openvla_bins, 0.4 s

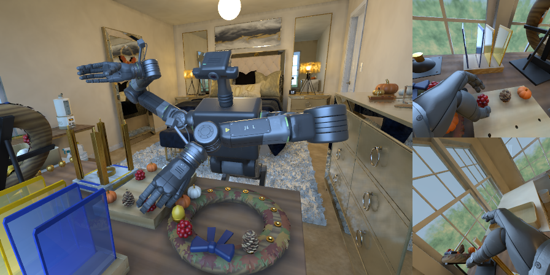R -388 -227 714, -32 44 -84, -95 -19 26, 96, tips 15 -12 123, 21 106 124, 4 106 125, -13 107 122, -28 104 102. L -148 160 535, -58 72 38, 26 -28 92, 43, tips 15 -17 124, 24 -75 125, 6 -75 125, -10 -41 66, -21 -39 59. Base. Camera 357, -4 -96 -27

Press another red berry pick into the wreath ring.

128 128 128 128 128 128 255 128 128 128 128 128 128 128 128 128 128 128 128 128 128 128 128 133 130 128 128 128 79 128 124 128 128 133 128 128 133 128 128 128 128 128 128 128 128 128 128
